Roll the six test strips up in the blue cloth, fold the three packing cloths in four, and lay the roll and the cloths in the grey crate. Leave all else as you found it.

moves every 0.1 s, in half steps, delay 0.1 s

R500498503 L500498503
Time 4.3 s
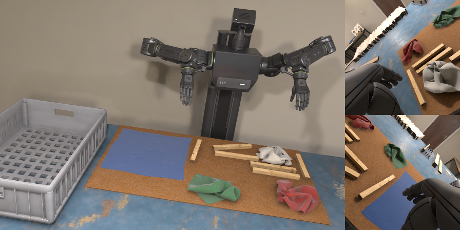C524 R532652642500600500504500400080t513490603i518589604m503590605r489590602l476588586e476613718 L656640636500600500496500600081t513510603i518411604m503410605r489410602l476412586e705585716

B504501498
B513504494
B527509489
B539513484
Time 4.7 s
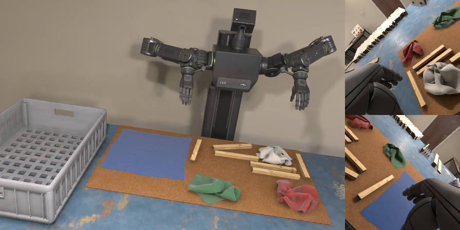C524 R531651641500600500503500400080t513490603i518589604m503590605r489590602l476588586e476613717 L655639633500600500498500600081t513510603i518411604m503410605r489410602l476412586e705585713

B549515480
B553516478
R500500500 L500500500 B553516478
B548515479
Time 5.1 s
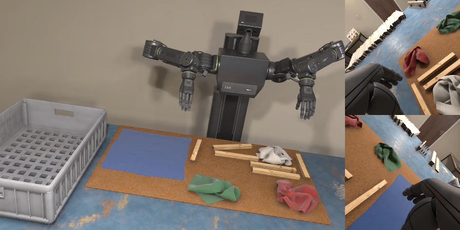C524 R532652623500600500497500400080t513490603i518589604m503590605r489590602l476588586e480613705 L655640608500600500503500600081t513510603i518411604m503410605r489410602l476412586e708585690

B541512482
B530509487
B516505494
hold
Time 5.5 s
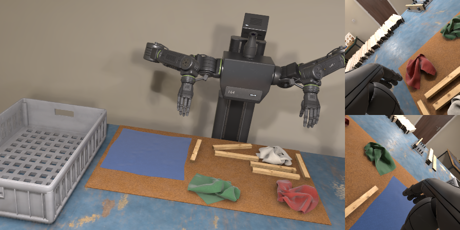C524 R530652611500600500492500400080t513490603i518589604m503590605r489590602l476588586e483613694 L653640590500600501508499600081t513510603i518411604m503410605r489410602l476412586e710585667

hold
hold
hold
hold
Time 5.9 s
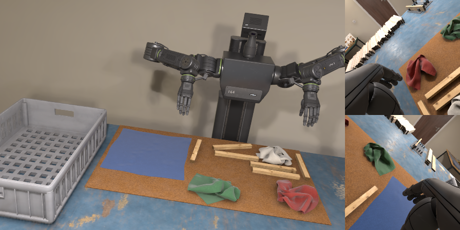C524 R530651612500600500492500400080t513490603i518589604m503590605r489590602l476588586e483613694 L653640592500600500508500600081t513510603i518411604m503410605r489410602l476412586e710585666

hold
hold
hold
hold
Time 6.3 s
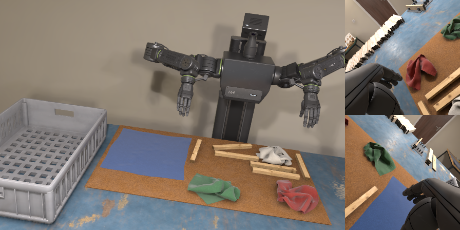C524 R530652611500600500492500400080t513490603i518589604m503590605r489590602l476588586e483613693 L653640591500600500508500600081t513510603i518411604m503410605r489410602l476412586e710585666

hold
hold
L503498502
L515496503500498500500
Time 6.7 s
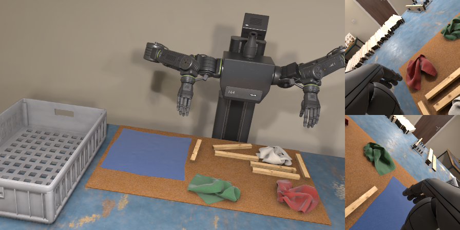C524 R530652611500600500492500400080t513490603i518589604m503590605r489590602l476588586e483613693 L653640591500600500508500600081t513510603i518411604m503410605r489410602l476412586e710585666

L535494503501496498500e510500514
L561492504504492498500e519500525
L586492507507490497500e527500538
L611492513508488499500e537506551
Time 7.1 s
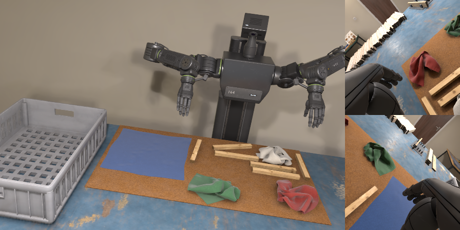C524 R530652611500600500492500400080t513490603i518589604m503590605r489590602l476588586e483613693 L659639591501600502505498600081t513510603i518411604m503410605r489410602l476412586e712585668

L630494521509488501500e544512563
L642500532511488505500e551522570
L648510544515490510500e554534575
L646522554516494516500e557548579
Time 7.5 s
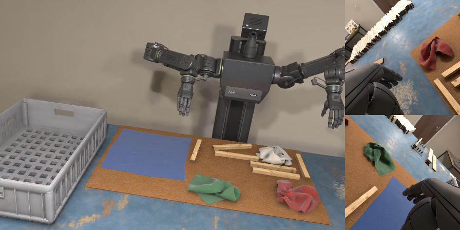C524 R530652611500600500492500400080t513490603i518589604m503590605r489590602l476588586e483613693 L681639595498600507498493600081t513510603i518411604m503410605r489410602l476412586e720588678

L635538559515500523500e556562576
L617554560514508529500e552576569
L593568559511516533500e547590558
L567578550506526533500e540600543
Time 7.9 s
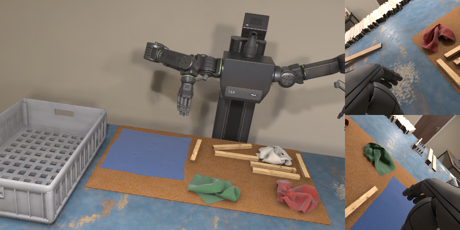C524 R530652612500600500492500400080t513490603i518589604m503590605r489590602l476588586e483613693 L703646604484597516501484599081t513510603i518411604m503410605r489410602l476412586e730598692

L538586537501534533500e533608523
L508590520496544529500e524614500
L475590504492552526500e516612477
L445584488485560524500
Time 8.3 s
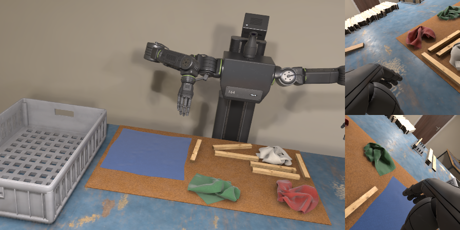C524 R530652612500600500492500400080t513490603i518589604m503590605r489590602l476588586e483613693 L709660610469593521524487596081t513510603i518411604m503410605r489410602l476412586e736616697

Re503500500 L419572477483566520500e493590437
L400558468478570517500e485574421
L389540463475574511500e475552407
L384526460472576505500e469528402
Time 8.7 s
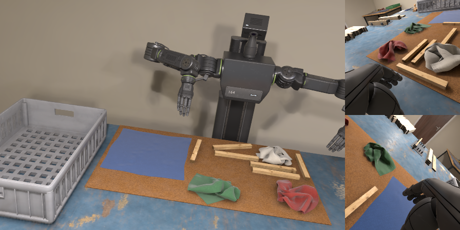C524 R530652611500600500492500400080t513490603i518589604m503590605r489590602l476588586e483613693 L696672606466591524560501580081t513510603i518411604m503410605r489410602l476412586e736632688

L387512462470574501500e463508400
L396498463469570495500e459490402
L410488468470566491500e458476411
L425480471471562489500e457460418
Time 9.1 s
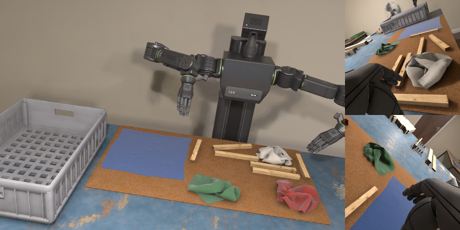C524 R530652611500600500492500400080t513490603i518589604m503590605r489590602l476588586e483613693 L677675599476595521588512546081t513510603i518411604m503410605r489410602l476412586e730635671

Re501498498 L440476474470556486500e458450431
L453474476474550484500e458446441
L465472480476542483500e464444455
L477472484479536485500e468448465
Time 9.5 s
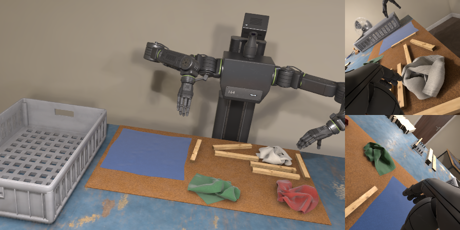C524 R530652611500600500492500400080t513490603i518589604m503590605r489590602l476588586e483612693 L667671594490599511599509512081t513510603i518411604m503410605r489410602l476412586e723628659

L485474487482528487500e472452473
L493478490488522489500e476464478
L496484492491514491500e483474486
L498490496495508494500
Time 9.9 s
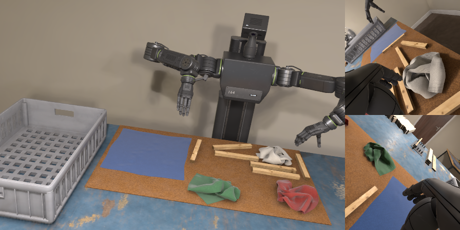C524 R530652612500600500492500400080t513490603i518589604m503590605r489590602l476588586e483612693 L665667591498600502600502494081t513510603i518411604m503410605r489410602l476412586e718619654

hold
hold
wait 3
L501498506
hold
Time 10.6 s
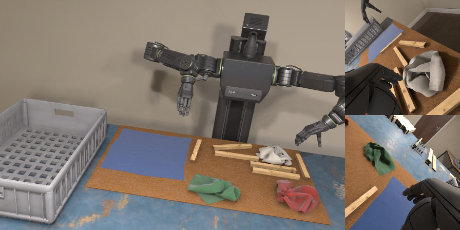C524 R530652611500600500492500400080t513490603i518589604m503590605r489590602l476588586e483612693 L664667590500600500600500492081t513510603i518411604m503410605r489410602l476412586e717618653

hold
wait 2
R505498503500500497500
R518500503501502488500
R541500504504506473500
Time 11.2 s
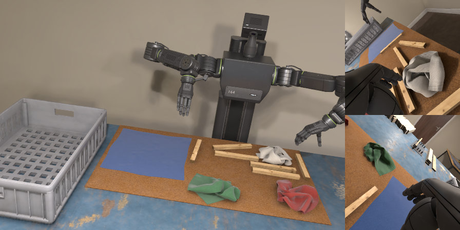C524 R530652611500600500492500400080t513490603i518589604m503590605r489590602l476588586e483612693 L665666591500600500600500492081t513510603i518411604m503410605r489410602l476412586e717618654

R567500509508510457500
R597494512514516439500e508490481
R619488518522524420500e511488478
R640474523532534403500e513484475
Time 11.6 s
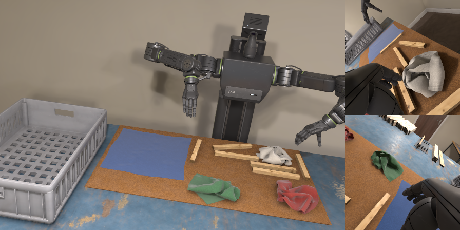C524 R541652612522598504488506401080t513490603i518589604m503590605r489590602l476588586e484612691 L665667591500600500600500492081t513510603i518411604m503410605r489410602l476412586e717618654

R652458527547544389500e512486472
R660440527562552377500e516484467
R656422522581562369500e521480463
R646408512601570364500e523480460
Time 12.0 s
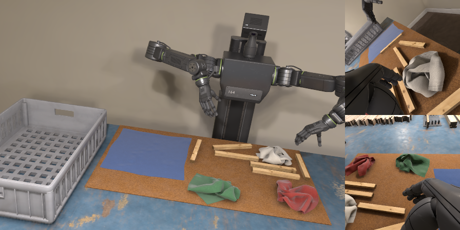C524 R568645616575565512479540411080t513490603i518589604m503590605r489590602l476588586e486609687 L665666591500600500600500492081t513510603i518411604m503410605r489410602l476412586e717618654

R624402497623578361500e524482459
R600406480643582361500e527486455
R574422462659584362500e530486455
R551446448669586365500e530488455
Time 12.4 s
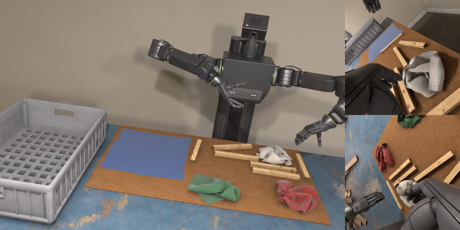C524 R592627616598487487507593463080t513490603i518589604m503590605r489590602l476588586e490605680 L665666591500600500600500492081t513510603i518411604m503410605r489410602l476412586e717618654

R533480440677586371500
R517516441681588376500
R506550450680588380500
R499580467676592387500e537494455
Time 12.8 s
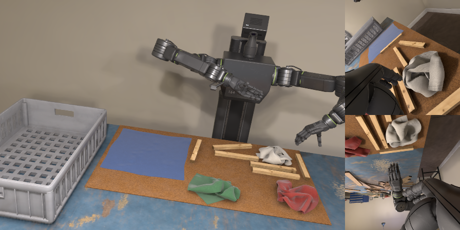C524 R598620603552476418575559530080t513490603i518589604m503590605r489590602l476588586e496602672 L665667591500600500600500492081t513510603i518411604m503410605r489410602l476412586e717618654

R493600485666596397500e537494458
R490610507654598408500e539490462
R486612527640600420500e537492465
R484608543625600434500e536494467
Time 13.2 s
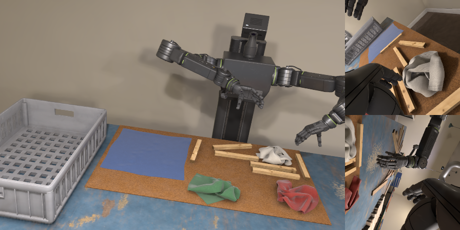C524 R595638599508551414598478496080t513490603i518589604m503590605r489590602l476588586e502602665 L665667591500600500600500492081t513510603i518411604m503410605r489410602l476412586e717618654

R482598553609598450500e534494470
R481586558593590463500e531496473
R481572558575580474500e528496478
R482556553559568483500e523496482
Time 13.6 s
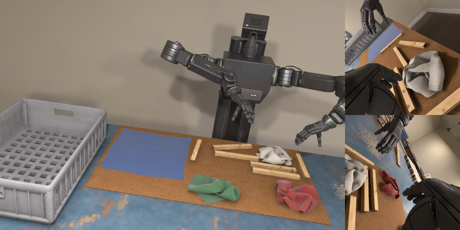C524 R592657608498594466564475428080t513490603i518589604m503590605r489590602l476588586e508601660 L665667591500600500600500492081t513510603i518411604m503410605r489410602l476412586e717618654

R484542547544554490500
R489528536531540495500
R492516521518524498500
R496506509
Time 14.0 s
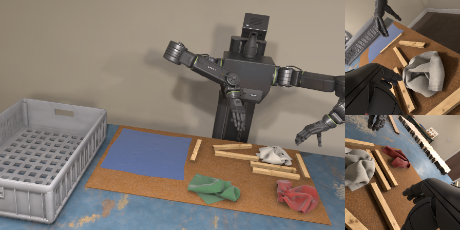C524 R590666617500600496533496406080t513490603i518589604m503590605r489590602l476588586e511601657 L665667591500600500600500492081t513510603i518411604m503410605r489410602l476412586e717618654

hold
hold
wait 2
R499498504
hold
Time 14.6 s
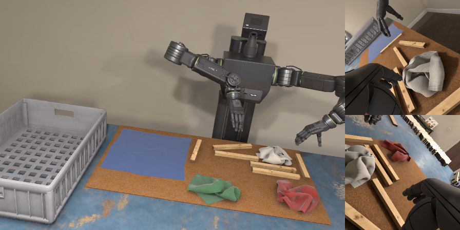C524 R590667618500600500528500404080t513490603i518589604m503590605r489590602l476588586e511601657 L665667591500600500600500492081t513510603i518411604m503410605r489410602l476412586e717618654

hold
R498498503
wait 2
R499504502t500501500i500499500m500499500r500499500l500499500 L499504502t500499500i500501500m500501500r500501500l500501500
R499510502t500506501i500494501m500493500r500493500l500495503 L499510502t500494501i500506501m500507500r500507500l500505503
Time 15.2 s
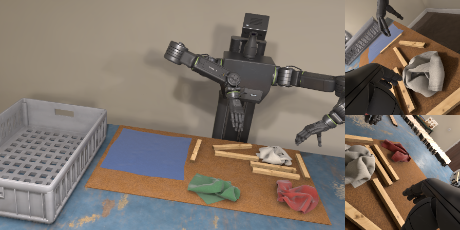C524 R589666619500600500528500404080t513490603i518589604m503590605r489590602l476588586e511601657 L665667591500600500600500492081t513510603i518411604m503410605r489410602l476412586e717618654

R500518503t500511501i500489501m500488500r500488500l500492504 L499518502t500489501i500511501m500512500r500512500l500508504
R500524503t500515501i500486501m500488500r500488500 L500524503t500485501i500514501m500512500r500512500
R499532504t500513500i500488500m500488500r500488500l501492503 L500532503t500487500i500512500m500512500r500512500l501508503
R499540504t500512500i500489500m500488500r500488500l501492502 L502538504t500489500i500511500m500512500r500512500l501508502
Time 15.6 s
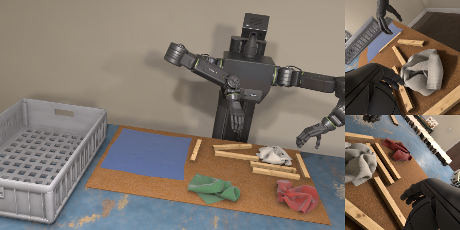C524 R590670619500600500528500404061t513503605i518575606m503577605r490577602l476580590e512602656 L665670591500600500600500492061t513497605i518425606m503423605r490423602l476420590e717619653

R499546504t500505500i500498500m500498500r500494500l500492502e506524485 L502546504t500495500i500502500m500502500r500507500l500508502
R500550503t501518498i500491499m500495499r500495500l500492501e509524484 L502548504t501482498i500509499m500505499r500505500l500508501
R500550503t500503500i500497500m500496500l500495500 L500550503t500497500i500503500m500504500l500505500e494514491
R500550503t500512498i500492499m500494499 L500548503t500488498i500508499m500506499r500502500
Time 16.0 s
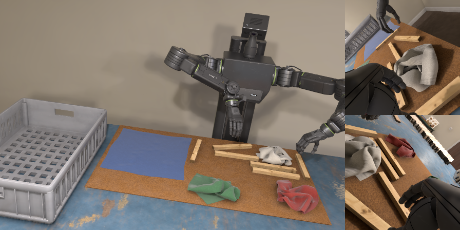C524 R590678619500600500528500404037t513517604i518566605m503569605r490568602l477569592e512606654 L665678591500600500600500492038t513483604i518434605m503431605r490432602l477431592e717622653

R499546504t499495500i500501500m500498500 L500544503t499505500i500499500m500502500
R498542503 L502542504
R498536503t500493501 L500536503t500507501
R498534503 L500532503
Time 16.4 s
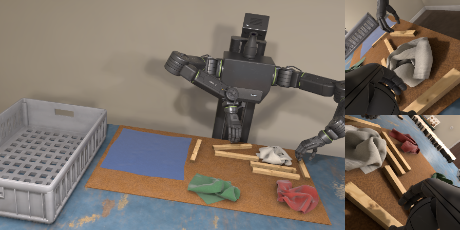C524 R590686619500600500528500404037t512515604i518565605m503566605r490567602l477568592e514611651 L666686591500600500600500492038t512485604i518435605m503434605r490434602l477432592e717624652

R500530503 L500528503
R500526503 L500524503
R500520503 L500520503
R499518502 L499516502
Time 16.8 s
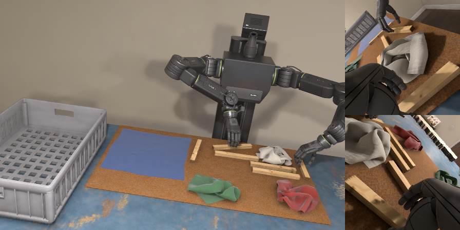C524 R590691619500600500528500404040t513513604i518566605m503566605r490567602l477568592e514615650 L666691591500600500600500492040t513487605i518434605m503434605r490434602l477432592e717627652

R498514503 L499514502
R499510502 L499510502
hold
hold
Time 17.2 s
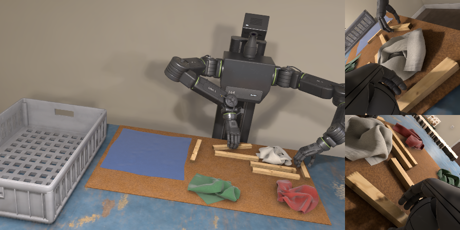C524 R590693619500600500528500404040t513513605i518566605m503566605r490567602l477568592e514618649 L666694591500600500600500492040t513487605i518434605m503434605r490434602l477432592e716628652

hold
Rt500503500i500497500m500498500r500497500l500497500 Lt500497500i500503500m500502500r500503500l500503500
Rt500506500i500495500m500496500r500495500l500495500 Lt500494500i500505500m500504500r500505500l500505500
Rm500496500r500495500l500495500 Lm500504500r500505500l500505500
Rt500505500i500496500m500496500r500495500l500495500 Lt500495500i500504500m500504500r500505500l500505500
Rt500504500i500496500m500496500r500495500l500495500 Lt500496500i500504500m500504500r500505500l500505500
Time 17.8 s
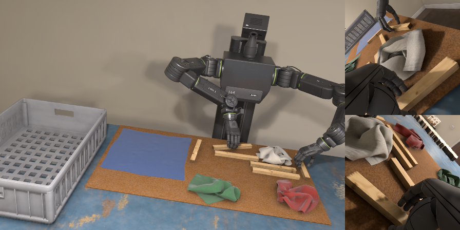C524 R590694619500600500528500404032t513517605i518561605m503562605r490562602l477564592e514618649 L666694591500600500600500492032t513483605i518439605m503438605r490438602l477436592e716628652

Rt500504500i500496500m500496500r500495500l500495500 Lt500496500i500504500m500504500r500505500l500505500
Rt500504500i500496500m500496500r500495500l500495500 Lt500496500i500504500m500504500r500505500l500505500
Rt500504500i500496500m500496500r500495500l500495500 Lt500495500i500504500m500504500r500505500l500505500
Rt500504500i500496500m500496500r500494500l500495500 Li500504500m500504500r500505500l500505500
